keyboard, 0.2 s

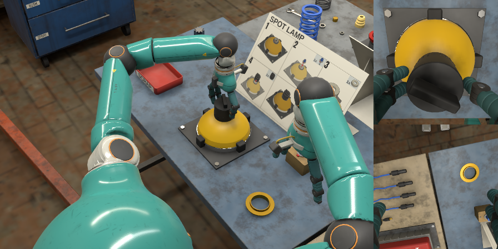R 224 873 706, 0 100 0, -43 0 90, 126, tips 0 -75 146, 12 74 147, -12 74 147. L 84 1062 1131, 1 100 0, 51 -1 -86, 68, tips 0 43 145, 12 -42 147, -12 -42 147. Base. Camera 1193, -2 71 70, 100 3 0

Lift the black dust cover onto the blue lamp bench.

L> x9 thumb 0 -4 0 index 0 1 0 middle 0 2 0
